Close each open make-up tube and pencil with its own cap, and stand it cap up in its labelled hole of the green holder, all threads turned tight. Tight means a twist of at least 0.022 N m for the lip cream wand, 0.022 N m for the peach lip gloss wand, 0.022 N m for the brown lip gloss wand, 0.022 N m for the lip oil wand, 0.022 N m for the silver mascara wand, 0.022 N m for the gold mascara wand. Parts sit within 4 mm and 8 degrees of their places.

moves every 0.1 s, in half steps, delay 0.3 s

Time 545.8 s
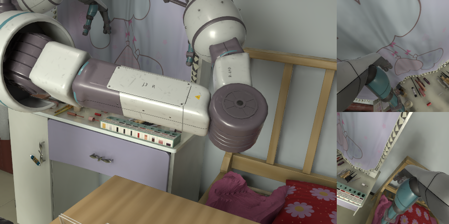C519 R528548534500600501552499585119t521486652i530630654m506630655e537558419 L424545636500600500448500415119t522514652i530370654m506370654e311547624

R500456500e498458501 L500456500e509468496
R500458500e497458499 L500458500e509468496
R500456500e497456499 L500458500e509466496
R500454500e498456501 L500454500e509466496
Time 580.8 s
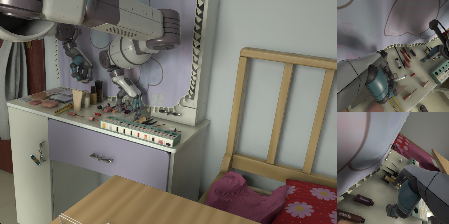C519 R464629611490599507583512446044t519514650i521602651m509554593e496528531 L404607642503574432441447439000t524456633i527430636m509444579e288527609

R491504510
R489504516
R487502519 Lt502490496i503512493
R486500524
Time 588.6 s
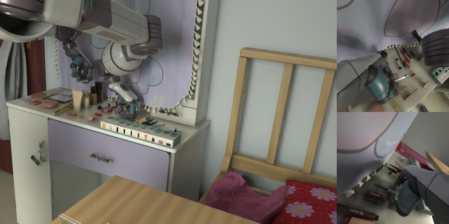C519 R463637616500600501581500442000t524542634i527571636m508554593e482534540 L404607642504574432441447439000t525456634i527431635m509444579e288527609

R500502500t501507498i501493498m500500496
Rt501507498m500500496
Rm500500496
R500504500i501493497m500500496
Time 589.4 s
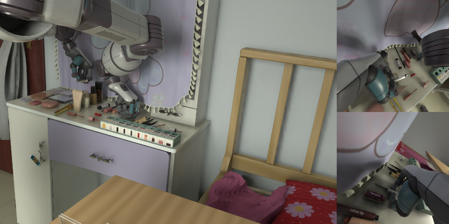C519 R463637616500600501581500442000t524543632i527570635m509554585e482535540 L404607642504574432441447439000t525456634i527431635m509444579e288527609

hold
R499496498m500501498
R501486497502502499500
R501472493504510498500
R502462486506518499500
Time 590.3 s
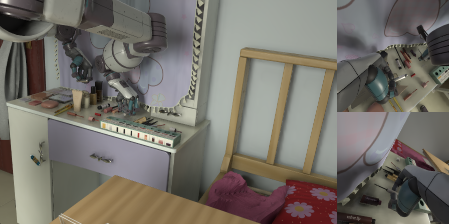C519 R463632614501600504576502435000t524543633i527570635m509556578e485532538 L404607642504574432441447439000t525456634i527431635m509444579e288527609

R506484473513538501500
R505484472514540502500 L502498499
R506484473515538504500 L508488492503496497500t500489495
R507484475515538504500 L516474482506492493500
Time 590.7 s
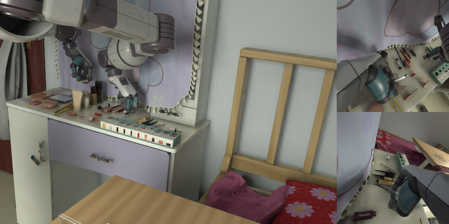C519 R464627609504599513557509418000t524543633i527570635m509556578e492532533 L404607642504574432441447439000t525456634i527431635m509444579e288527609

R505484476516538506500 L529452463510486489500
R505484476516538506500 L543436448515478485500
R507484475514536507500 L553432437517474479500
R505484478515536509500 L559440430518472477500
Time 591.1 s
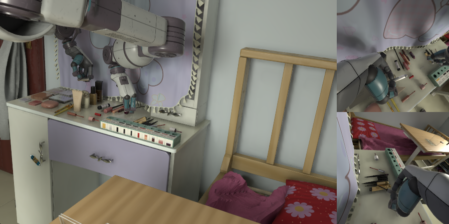C519 R465625605506597522536518409000t524543633i527570635m509556578e499533526 L405605641507575434442449437000t525456634i527431636m509444579e286526609

R506484480517536510500 L562454429517470475500e476492491
R507484482517538510500 L562468429517470475500
R506484480516536511500 L562484429517470475500
R507484482516536512500 L562498429517470475500
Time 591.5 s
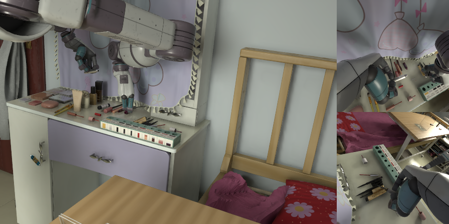C519 R466621600509595532507531405000t524543633i527570635m509556578e507534518 L418591628529580448449467420000t525456634i527431636m509444579e278523606

R508482483519534513500 L562514429517470475500
R508482483519534513500 L565528430517470475500
R508484483517534514500 L565544430516468473500e553618481
R508484483518534516500 L566558431516468473500e561632471
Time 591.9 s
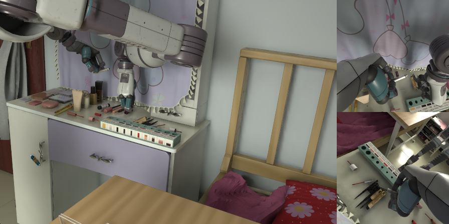C519 R467618597511591539484540410000t524543633i527570635m509556578e514536507 L430588616549579464461483410000t525456634i527431636m509444579e278527605

R507484486520532515500 L561572436516470473500e567640459
R506484484520532515500 L556576440515474476500e565636449
R507484486519532518500 L541566454512480482500e551608453
R510482487520532520500 L527544473508486488500
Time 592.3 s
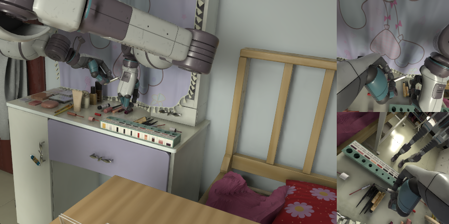C519 R469613594513586549456549425000t524543633i527570635m509556578e520538495 L445596601570571487481500402000t525456634i527431636m509444579e287548602

R510486487520530520500 L512526488504492494500
R508484488520530520500
R508484488520530520500e517504429
R508484488522530521500e515504430
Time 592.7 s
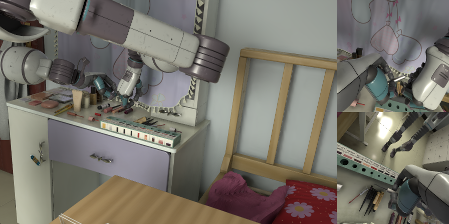C519 R471610592515581557435551444000t524543633i527570635m509556578e525540482 L453606594578563500493509401000t525456634i527431636m509444579e297569594

R509482491522528521500
R509486490521528523500
R509484491521528523500
R509486491521526523500
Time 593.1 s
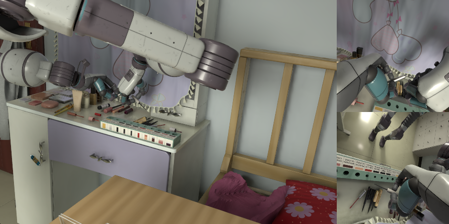C519 R472606590518575564419548467000t524543633i527570635m509556578e529541469 L453607594578562501494509401000t525456634i527431636m509444579e298571593

R508484492524524524500
R510484493524524524500
R510484493522524525500
R510484493522524525500
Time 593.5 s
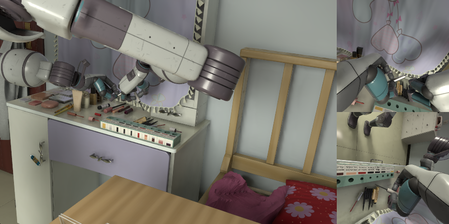C519 R474602589519568570408537489000t524543633i527570635m509556578e530543455 L453607593578562501494509401000t525456634i527431636m509444579e298571593

R508486494523524527500
R509486496525524526500e495506445
R510486498525522526500
R510484498523520527500
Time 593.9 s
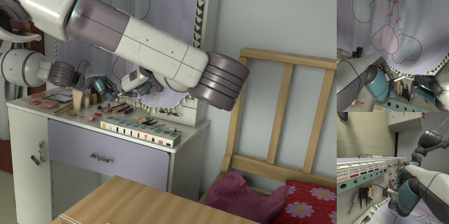C519 R476599588520561577402520510000t524543633i527570635m509556578e530545443 L453607594578562501494509401000t525456634i527431636m509444579e298571593

R507486497524520529500
R508486499524520529500
R508486499524518529500
R510484502524518529500
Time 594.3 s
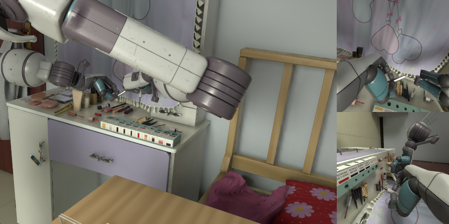C519 R478595587522553582404498527000t524543633i527570635m509556578e529547433 L453607593578562501494509401000t525456634i527431636m509444579e298571593

R510486502526518528500
R510490502525516531500e497500488
R510486502525516531500e505488498
R511484504525514531500e501496502
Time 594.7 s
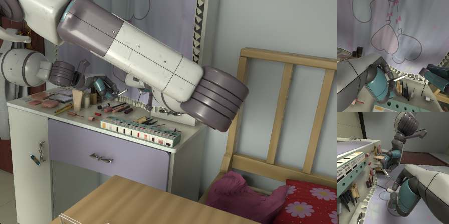C519 R480591588523544587411473537000t524543633i527570635m509556578e526551426 L453607593578562501494509401000t525456634i527431636m509444579e298571593

R509492505525514531500e491520500
R510486507526512530500e488526503
R509488505525512531500
R508488508523512531500
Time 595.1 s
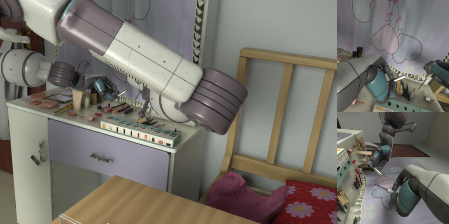C519 R482588588524535591424449539000t524543633i527570635m509556578e525552424 L453607593578562501494509401000t525456634i527431636m509444579e298571593

R506490508523510531500
R501496508522510530500
R493500510519508524500
R486506508514506518500
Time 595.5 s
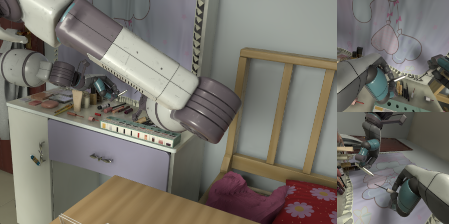C519 R484585589525525594440428535000t524543633i527570635m509556578e523557425 L453607593578562501494509401000t525456634i527431636m509444579e298571593

R485508506
R488508503
hold
R497502499500500500500
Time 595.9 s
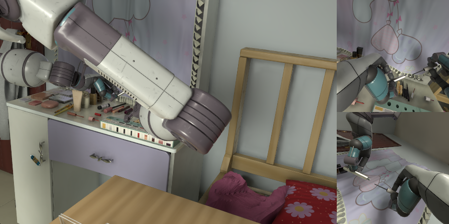C519 R483585591525518595454416528000t524543633i527570635m509556578e519565427 L453607594578562501494509401000t525456634i527431636m509444579e298571593

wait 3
R498500501
R496500502i502493496
R494500501501500502500
R492500501
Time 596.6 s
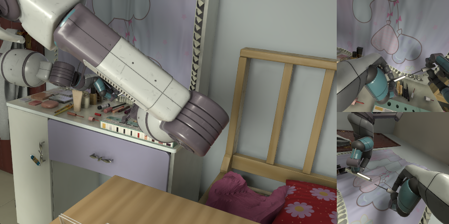C519 R482586591525518595455415528000t524543633i527570635m509556578e518567428 L453607594578562501494509401000t525456634i527431636m509444579e298571593

R489502500
R492502501
R494504501
hold
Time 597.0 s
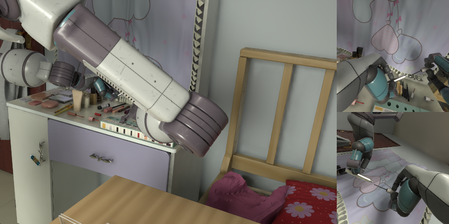C519 R481586591525517595455415527000t524543633i528570635m509556578e517568428 L453607594578562501494509401000t525456634i527431636m509444579e298571593

hold
hold
R500498500501500502500
hold
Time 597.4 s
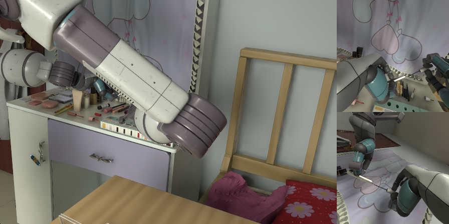C519 R480586592525517595455415527000t524543633i528570635m509556578e517569429 L453607594578562501494509401000t525456634i527431636m509444579e298571593

R502498499502502504500
R502500499502504505500
R500500500
R498500501503502503500
hold
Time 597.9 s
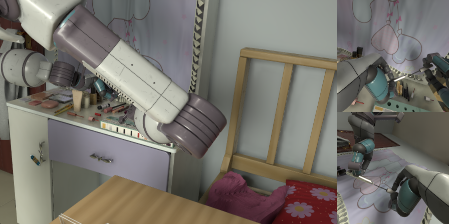C519 R480586592525517595456414527000t524543633i528570635m509556578e517569429 L453607594578562501494509401000t525456634i527431636m509444579e298571593

hold
hold
hold
R500502500
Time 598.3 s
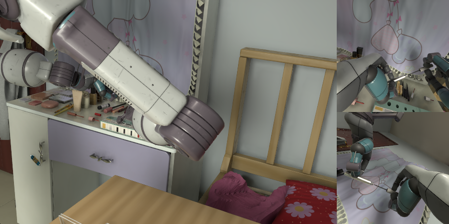C519 R480586592526516595459413526000t524543633i528570635m509556578e516570429 L453607594578562501494509401000t525456634i527431636m509444579e298571593

R498504501500502500500
R495506502
R490506502
R490506502
R489508500
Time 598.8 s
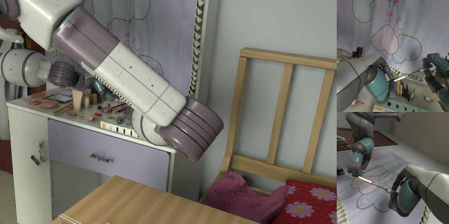C519 R479586592527516595459413527000t524543633i528570635m509556578e515571429 L453607594578562501494509401000t525456634i527431636m509444579e298571593

R490508502
R490508502
R490506502
R489506500
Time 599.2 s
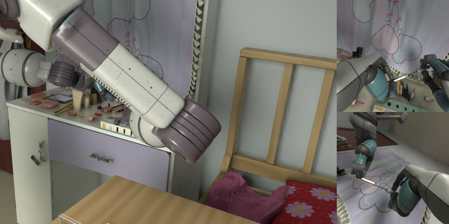C519 R477588592527516595459413527000t524543633i528570635m509556578e514572430 L453607594578562501494509401000t525456634i527431636m509444579e298571593

R489508500
R491508500
R492508501
R490506502
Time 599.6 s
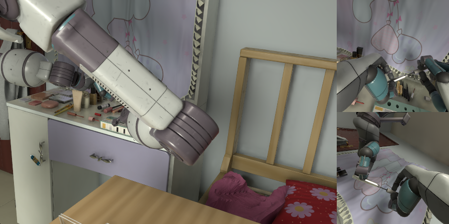C519 R475589592527516595459413526000t524543633i528570635m509556578e513574430 L453607594578562501494509401000t525456634i527431636m509444579e298571593

R489508500
R489508500
R489508500
R490506502
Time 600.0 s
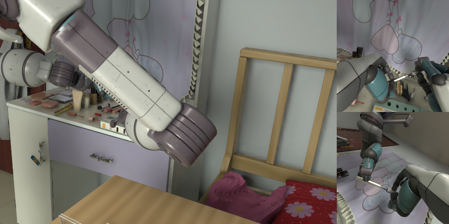C519 R474591593527516595459413527000t524543633i528570635m509556578e512575431 L453607594578562501494509401000t525456634i527431636m509444579e298571593

R490506502
R492506501
hold
R498502501
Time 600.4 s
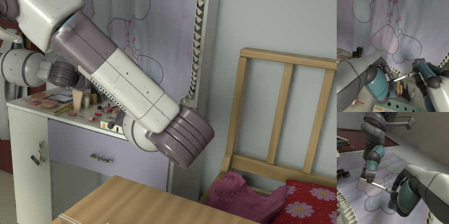C519 R472592593527516595459413526000t524543633i528570635m509556578e511577432 L453607593578562501494509401000t525456634i527431636m509444579e298571593

hold
Lt500490496i502512492
hold
R497498499499498498500t502507498
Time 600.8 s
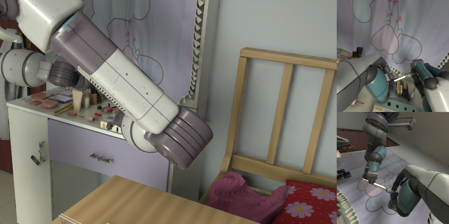C519 R470593593527516595459413527000t524543633i528570635m509556578e511578432 L453607593578562501494509401000t525456634i527431636m509444579e298571593

R496496500499498494500
R494496501499498492500
R494498501498500490500
R496500500499500492500
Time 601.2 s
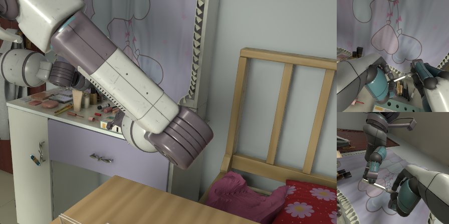C519 R470593593527516595458413526000t525543633i528570635m509556578e511577432 L453607594578562501494509401000t524456634i527431636m509444579e298571593

hold
R500504500
R503504501
R504504500
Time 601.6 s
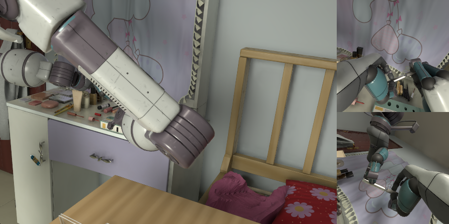C519 R469592593528515595453416527000t525543633i528570635m509556578e511577432 L453607594578562501494509401000t524456634i527431636m509444579e298571593

R504504498
R501506497
R502506495
R501504493
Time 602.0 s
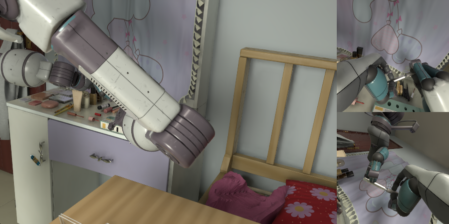C519 R470593593527515595453416527000t525543633i528570635m509556578e511576432 L453607594578562501494509401000t524456634i527431636m509444579e298571593

hold
R499500503 Lt501493497i502509494m500500499
R501500513 Lt501496499i501506496
R502500514
